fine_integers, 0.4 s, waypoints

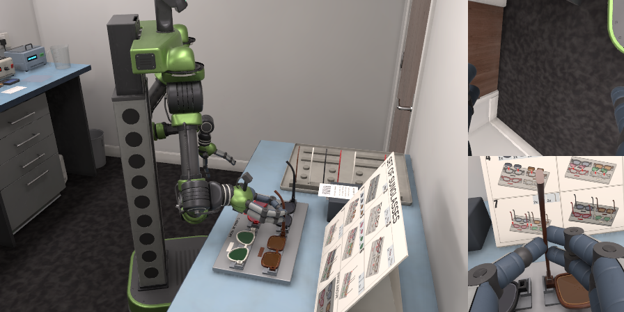R 305 -702 996, 85 -48 -22, -49 -87 2, 0, tips 0 -8 144, 12 7 146, -12 7 146. L 234 192 671, 51 -16 -84, -82 20 -54, 126, tips 0 75 145, 12 -74 147, -12 -74 147. Base. Camera 52 -1649 1652, 12 89 -44, 99 -14 -2
30544,-70220,99630,21546,-5423,17190,0,0,-770,14435,1151,702,14575,-1152,674,14635,23403,19221,67066,-16866,21683,-6597,12610,0,7518,14543,1151,-7406,14654,-1152,-7406,14654,0,0,0

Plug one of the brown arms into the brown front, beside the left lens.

30466,-70112,97873,21601,-5462,17153,0,0,1623,13015,1152,-1244,13532,-1151,-1486,13476,23369,19292,67065,-16872,21690,-6586,12610,0,7519,14542,1152,-7410,14652,-1151,-7410,14652,-5,-12,-2
